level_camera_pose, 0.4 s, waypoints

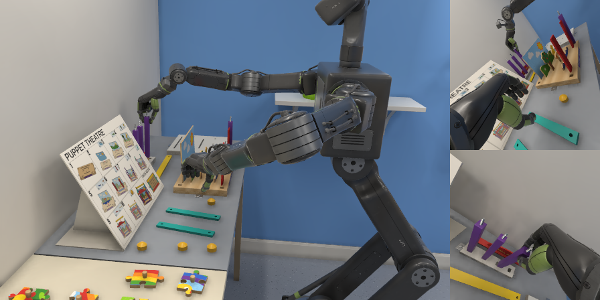R -297 413 1548, -10 100 0, -99 -10 11, 4, tips 15 32 124, 16 58 125, 7 44 65, -9 41 58, -21 40 52. L -64 491 1140, -21 90 37, 43 43 -79, 45, tips 15 -17 124, 21 -77 125, 4 -77 125, -12 -78 122, -27 -79 109. Base. Camera 1413, 1 32 95, 100 -2 0
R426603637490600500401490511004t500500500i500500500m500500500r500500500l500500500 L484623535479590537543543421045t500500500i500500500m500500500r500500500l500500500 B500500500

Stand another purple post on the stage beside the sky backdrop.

R447601646482598493402483512000t504529487i506473486m500500499r499501499l500501499
